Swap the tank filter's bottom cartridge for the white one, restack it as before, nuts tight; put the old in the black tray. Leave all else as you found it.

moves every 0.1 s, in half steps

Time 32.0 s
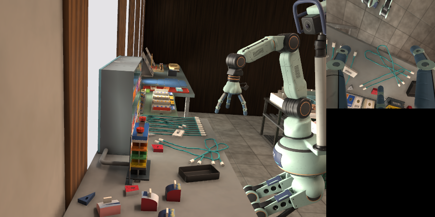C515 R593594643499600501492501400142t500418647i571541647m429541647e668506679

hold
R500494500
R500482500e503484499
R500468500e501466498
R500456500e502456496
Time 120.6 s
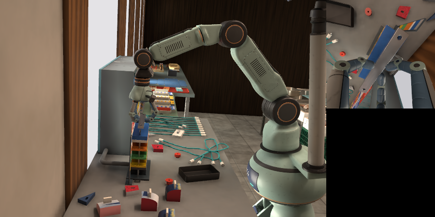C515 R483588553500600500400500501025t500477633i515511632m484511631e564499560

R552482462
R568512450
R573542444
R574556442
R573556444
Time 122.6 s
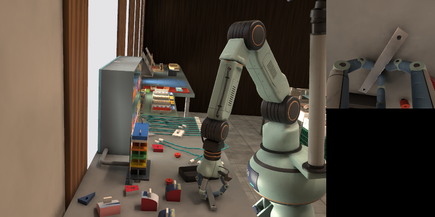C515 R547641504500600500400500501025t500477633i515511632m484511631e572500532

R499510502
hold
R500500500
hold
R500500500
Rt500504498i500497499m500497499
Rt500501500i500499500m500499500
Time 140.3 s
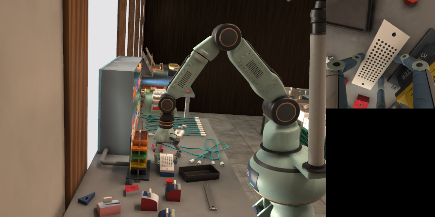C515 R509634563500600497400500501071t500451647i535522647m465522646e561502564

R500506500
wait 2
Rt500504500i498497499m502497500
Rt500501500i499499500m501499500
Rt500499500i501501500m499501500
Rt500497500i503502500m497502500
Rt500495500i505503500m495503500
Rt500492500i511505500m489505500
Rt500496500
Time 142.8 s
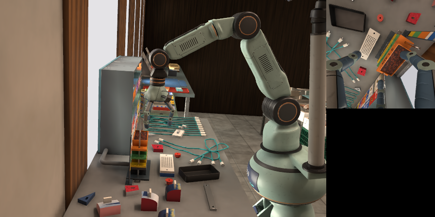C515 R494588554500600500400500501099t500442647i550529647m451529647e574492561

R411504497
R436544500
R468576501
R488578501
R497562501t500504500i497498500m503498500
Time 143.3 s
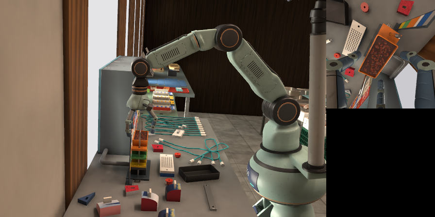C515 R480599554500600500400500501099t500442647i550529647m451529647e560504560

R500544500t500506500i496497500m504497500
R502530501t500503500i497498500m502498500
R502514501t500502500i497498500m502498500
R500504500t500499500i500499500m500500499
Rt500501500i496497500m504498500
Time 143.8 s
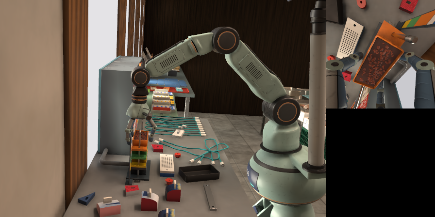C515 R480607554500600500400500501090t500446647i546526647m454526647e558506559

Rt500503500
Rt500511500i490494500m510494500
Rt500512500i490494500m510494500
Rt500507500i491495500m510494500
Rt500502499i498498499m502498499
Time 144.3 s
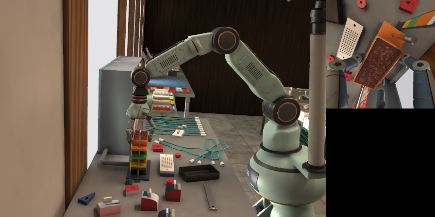C515 R480606554500600500400500501074t500452647i537523647m463523647e558506559

Rt500506499i495495499m504496499
Rt500510498i493493498m506494498
hold
R500498500t500513498i491491498m509492498
R500494500m508492498
R500484500t500512499
R500476500
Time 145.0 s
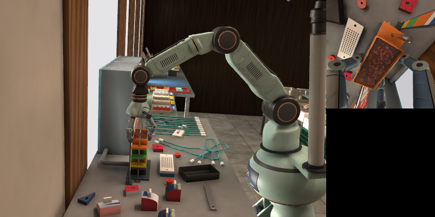C515 R480605554500600500400500501070t500453647i535522647m465522646e558505560

R500478500i493490498m505491499
R500486500
hold
Ri495490498
hold
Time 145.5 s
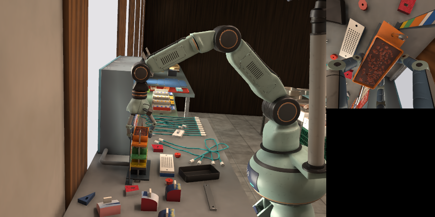C515 R480602554499600500400499501070t500452647i535521647m465521646e559504560

R500492500
R500478500i496491498m504492498
R500458500
R500442500t500513498i496490498m503492499
R500430500
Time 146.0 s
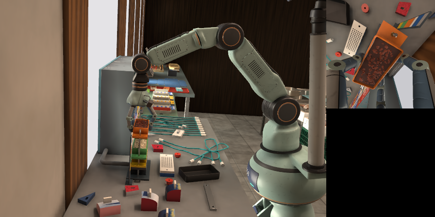C515 R480592554499600500400499501070t500452647i536520646m465521646e562502560

R500428500
R517440507
R546458520
R571490532
R583528536499500497500
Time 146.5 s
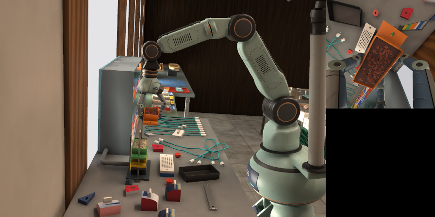C515 R492583559499600500400499501070t500452647i536520646m465521647e572493562

R576560532i496491498m502491498
R561580526
R546594520
R529602513
R515604506
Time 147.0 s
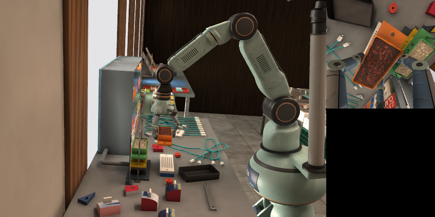C515 R505607564500600500400500501071t500451647i535520646m465520646e575492564

R506602501
R502588501
R502560501
R502534501
R500514500
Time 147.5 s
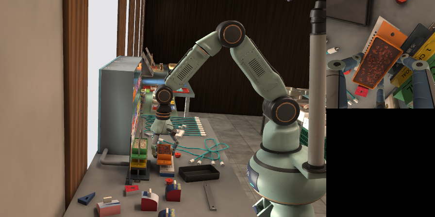C515 R505625564501600500400501501071t500451647i535520646m465520646e564499564

hold
R500498500
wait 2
R511510492
R521520486501500498500
R517522489
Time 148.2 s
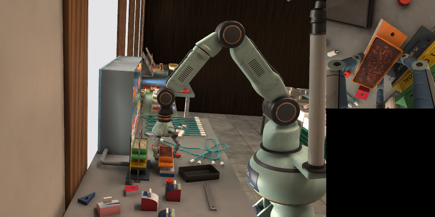C515 R507628563501600500400501501071t500451647i535520646m465520646e564500563

R507520495
R500512500
hold
R500500500
hold
Rt500510498i497494499m502495499
Rt500503500i499498500m501498500
Rt500499500i501501500m499500500
Rt500497500i503501500m497501500
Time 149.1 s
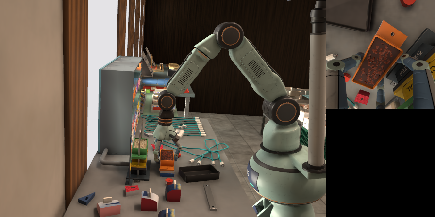C515 R508630562501600500400501501072t500450647i535521646m464521646e563501563

Rt500495500i505502500m495502500
Rt500492500i513506500m488507500
Rt500494500i510506500m490506500
Rt500501500
R500496500t500499500i505503500m495503500
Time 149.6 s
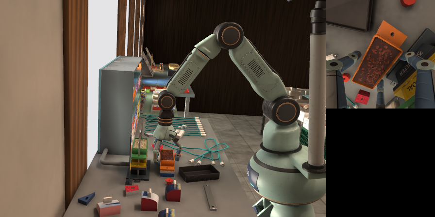C515 R508630562501600500400501501094t500442647i547527646m454527646e563501563

R502476501499500502500
R503450499
R503424499
R499406497
R492402493
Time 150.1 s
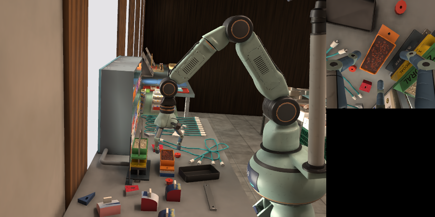C515 R508615562500600500400500501099t500442647i550529646m450528646e572493563

R485402485500500500500
R471412470
R453424461
R435432465
R423440479
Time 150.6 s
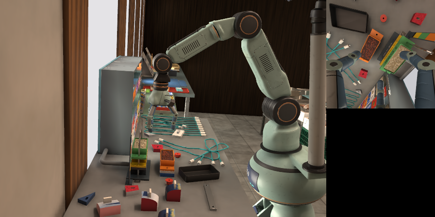C515 R498591555500600500400500501099t500441647i550529646m450528646e576491561

R414456490
R417484498
R438534501
R465580502
R486598501
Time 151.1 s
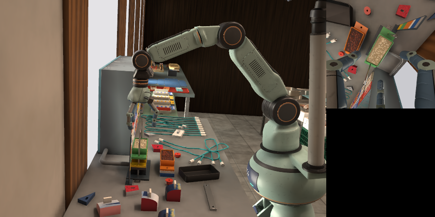C515 R481593554501600500400501501099t500441647i550529646m450528646e562502560

R497596501
R502578501
R502562501t500502499i499500500m501500500
R500544500t500506499i494497500m506497500
R500528500t500504500i497498500m503499500
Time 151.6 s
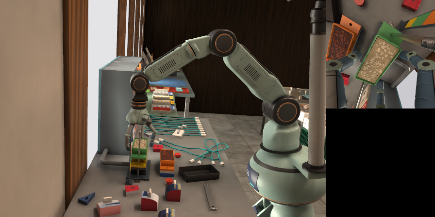C515 R480613554500600500400500501096t500444646i549528646m452528646e555508559

R501514498t500504500i496497500m505497500
R501504498t500500501i501500500m499500500
R500500500
Rt500503500i495497500m505497500
Rt500511499i489494500m511494500
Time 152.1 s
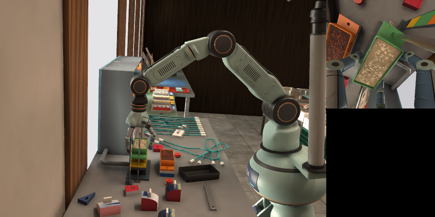C515 R480615554500600500400500501086t500448647i544525646m456525646e555509559

hold
Rt500507500i491495500m509495500
Rt500502500i498498500m502498500
Rt500506499i496496499m504495499
Rt500509499i492494498m508494498
R500496500
R500490500t500512499i490493498m511493498
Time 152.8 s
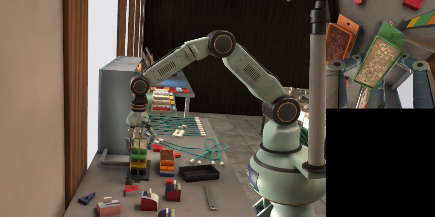C515 R480615554500600500400500501070t500452647i535522646m466522646e555509559

R500480500m508493498
R500474500t500513498i493493498
R500482500
hold
R500498500
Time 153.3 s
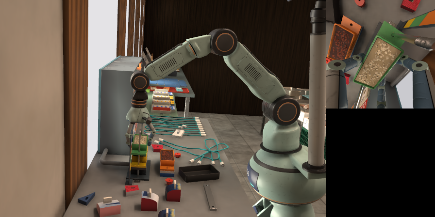C515 R480611554500600500400500501067t500453647i532522646m468522646e556507559

hold
R500496500
R500482500
R500466500
R500448500
R500434500
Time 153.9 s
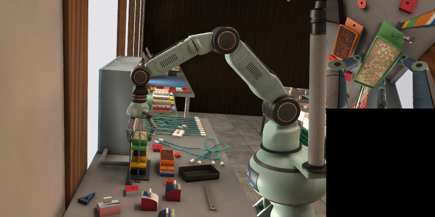C515 R480604554500600500400500501067t500453647i532522646m468522646e559505560

R500428500
R500426500
R498426499
R504430502
R526446512
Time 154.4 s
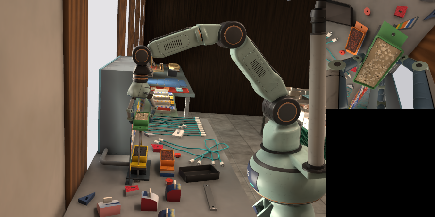C515 R480584554500600500400500501067t500453647i532522646m468522646e564499560

R550470520
R565502526
R572534527
R564560525
R550574520
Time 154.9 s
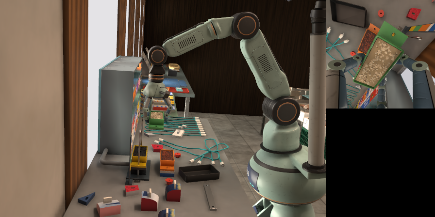C515 R497588560500600500400500501067t500453647i532522646m468522646e576491563

R534584514
R520586509501500498500
R512586504
R505578503
R502558501
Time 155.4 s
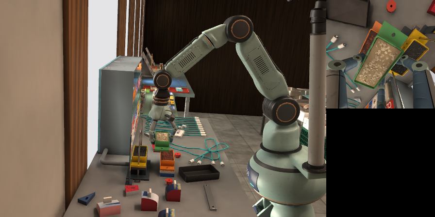C515 R502611562500600500400500501067t500453647i532522646m468522646e570495563

R500536500
R501518498
hold
hold
hold
hold
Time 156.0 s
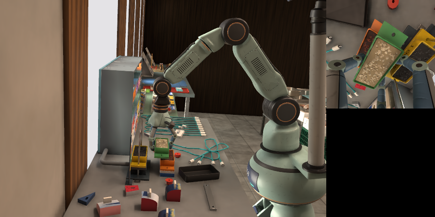C515 R502617562500600500400500501067t500453647i532522646m468522646e567497563

R515502501
R530508500
R530514500
R525518500
R513518500
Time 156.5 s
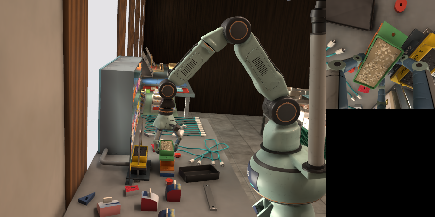C515 R508620562500600500400500501067t500453647i532522646m468522646e569496563

R504514500
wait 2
R500500500
hold
Rt500508499i496494499m504494499
Rt500503500i499498500m501498500
Rt500499500i501501500m499501500
Rt500497500i503502500m497502500
Rt500495500i505502500m495502500
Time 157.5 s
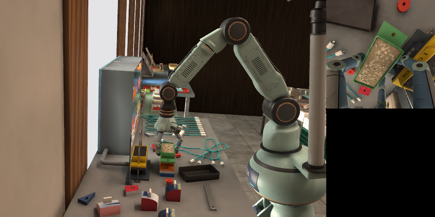C515 R509622562500600500400500501070t500451647i533523646m468524646e568496563

R500502500t500490499i515506500m485506500
Rt500494500i512504501m487504501
R500500500t500499500
Ri503500500m497500500
Rm499499500
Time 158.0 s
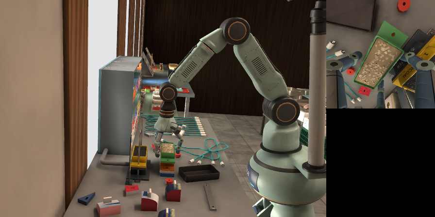C515 R509622562500600500400500501092t500445647i546528647m454528647e568496563

R500496500t500497500i504501500m496501500
R500474500
R503450499
R499424497i502501500
R495408493
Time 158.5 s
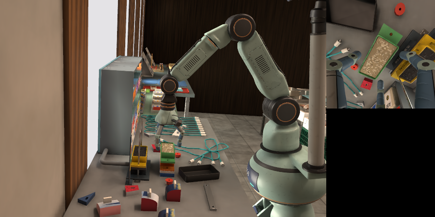C515 R509611562500600500400500501099t500442647i549529647m450529647e574492563

R482408479500500500500
R465414468
R445428463
R429440468
R416450479
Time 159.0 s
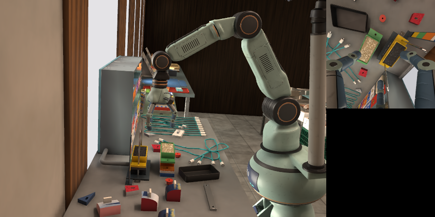C515 R497589554500600500400500501099t500442647i550529647m450529647e576491561

R413464494
R426512498
R445562500
R470592502
R490602501
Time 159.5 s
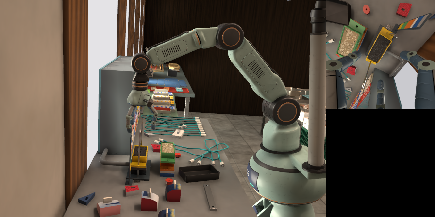C515 R480596554501600500400501501099t500442647i550529647m450529647e561503560

R500600500
R502594501
R502580501
R500562500t500504500i497498500m503498500
R500544500t500505500i495497500m505497500
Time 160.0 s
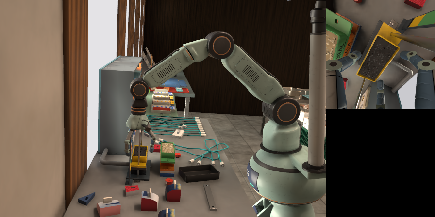C515 R480620554500600500400500501099t500443647i550529647m450528647e553511559

R502528501t500503500i497498500m503499500
R500512500t500503500i496498500m504498500
Rt500500499i501500500m499500500
Rt500501500i496497500m504497500
Rt500504500i495497500m505497500
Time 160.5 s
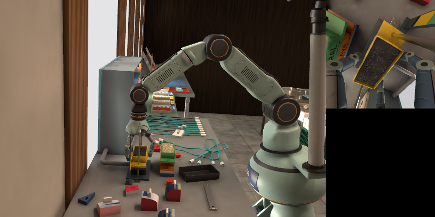C515 R480623554500600500400500501090t500447646i546526647m454526647e552513559

Rt500512500i490494500m511494500
Rt500512500i489494500m511494500
Rt500504500i499499500m501500500
Ri498497499m502497499
Rt500506499i494495498m505494498
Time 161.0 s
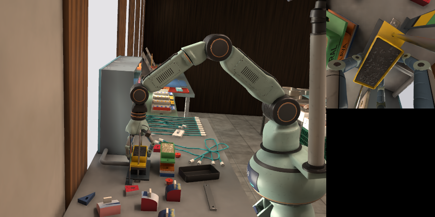C515 R480623554500600500400500501075t500452647i538523647m462523646e552513559

Rt500509499i491492498m509492498
R500496500
R500490500t500512498i492492498m509492498
R500482500m507492498
R500476500i494492499
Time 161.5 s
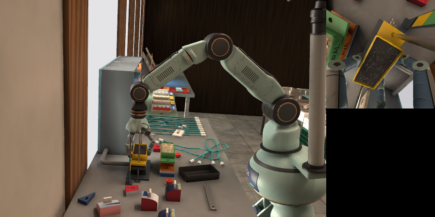C515 R480621554500600500400500501070t500452647i535522646m465522646e552512559

R500480500
Rm505491499
hold
hold
R500484500i491494498m509494498
R500464500
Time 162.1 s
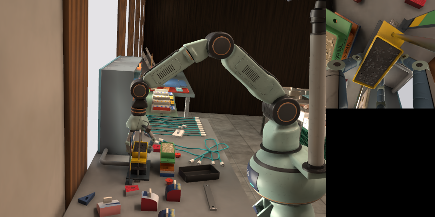C515 R480618554500600500400500501070t500452647i534522646m465521646e554510559

R500446500
R500434500i495492498m507492498
R500426500
R500426500t500511499m504492499
R500426500
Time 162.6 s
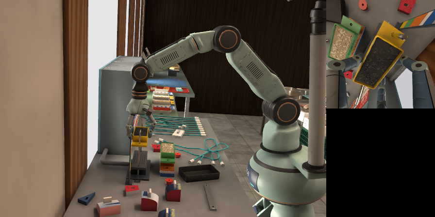C515 R480600554500600500400500501066t500453646i531522646m468522646e560504560

R500426500
R498426499i497492499m504492499
R504432500
R531454510i495494498m506494498
R561482522
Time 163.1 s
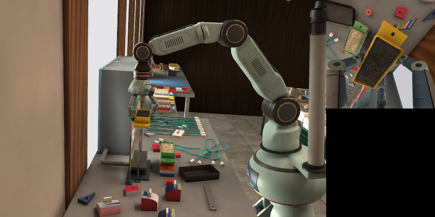C515 R483583554500600500400500501067t500452647i532521646m469521646e567498560

R574512527
R574536524
R558560520
R538576514
R521580507
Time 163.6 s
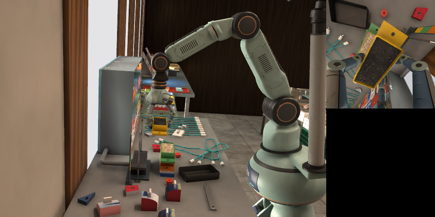C515 R499595560500600500400500501066t500452647i531521645m469522646e576491563

R511574501i495494499m504493499
R504556500
R502536501
R500516500
R500504500
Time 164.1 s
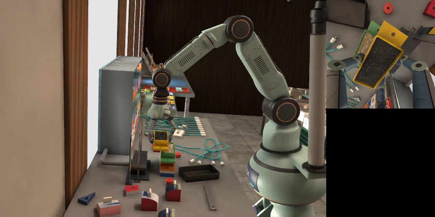C515 R501608560500600500400500501066t500452647i531522646m469522646e571494563

hold
hold
R516502504
R534508509
R538512509
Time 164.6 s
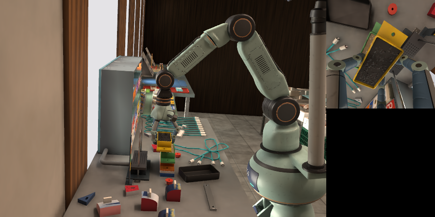C515 R505610562500600500400500501066t500452647i531522646m469522646e572493563

R530516507m505492498
R518518505
R505514503499500497500
R500508500
hold
